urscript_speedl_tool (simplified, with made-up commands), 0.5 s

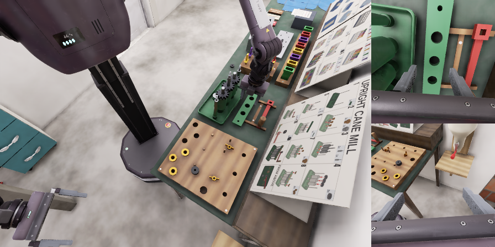R -370 553 26, 82 57 -4, -5 0 -100, 110. L 248 715 544, -1 100 0, 84 1 -55, 60. Base. Camera 766, -8 86 51, 100 9 0

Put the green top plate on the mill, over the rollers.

right: speedl(in_tool([0.000, 0.000, 0.000, 0.00, 0.00, 0.00]), a=5)
right: rq_move(0)
left: speedl(in_tool([0.005, 0.003, 0.045, 0.00, 0.01, 0.00]), a=5)
left: rq_move(115)
set_base([0.000, 0.000, 0.000])
